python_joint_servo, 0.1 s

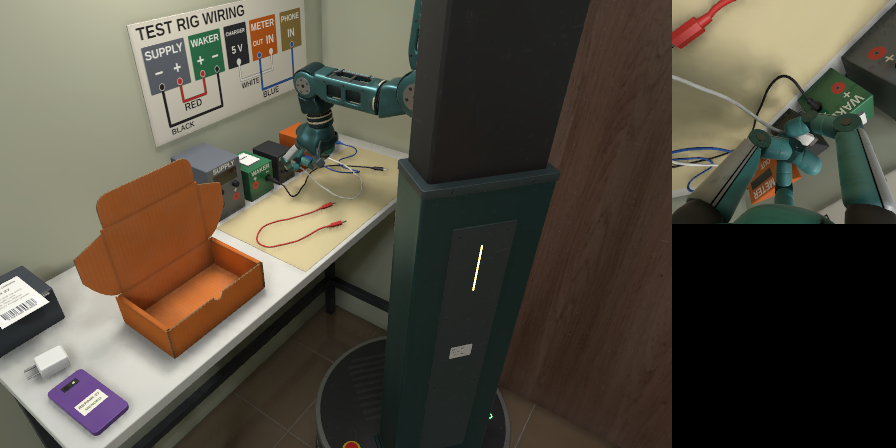R joints -43 -4 96 -4 -101 -10, 322 227 68, 34 38 -86, 50 70 51, 16, tips 0 30 106, 9 5 134, -8 5 134. Torso joints 817. Base. Camera -744 390 641, 80 -20 -57, -24 -97 -1
arm.servo_j([-0.757, -0.069, 1.681, -0.075, -1.768, -0.174])
arm.gripper.move(0.016)
arm.move_thumb(0.000, 0.030, 0.106)
arm.move_index(0.009, 0.005, 0.134)
arm.move_middle(-0.008, 0.005, 0.134)
torso.move(0.817)
base.move(0.000, 0.000, 0.000)

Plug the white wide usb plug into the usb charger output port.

arm.servo_j([-0.655, 0.046, 1.511, -0.015, -1.855, -0.106])
arm.gripper.move(0.001)
arm.move_thumb(0.000, 0.030, 0.105)
arm.move_index(-0.002, -0.001, 0.125)
arm.move_middle(0.003, -0.001, 0.125)
